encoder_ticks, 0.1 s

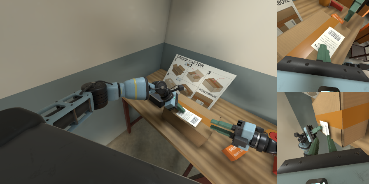R joints 17 54 -14 112 103 -46 -143, 447 -240 172, 45 81 -38, -19 -33 -92, 27. L joints 82 11 -87 67 -68 44 -55, 522 -108 130, -1 -77 -63, -100 2 -1, 0. Torso joints 502. Base. Camera 111 26 611, 69 23 -69, 32 -95 0
2243,2665,1894,3319,3219,1528,424,27,2979,2177,1060,2805,1274,2548,1425,0,502,0,0,2048

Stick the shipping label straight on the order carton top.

2190,2723,1980,3353,3283,1511,424,40,2979,2172,1053,2798,1269,2551,1428,0,501,0,0,2048
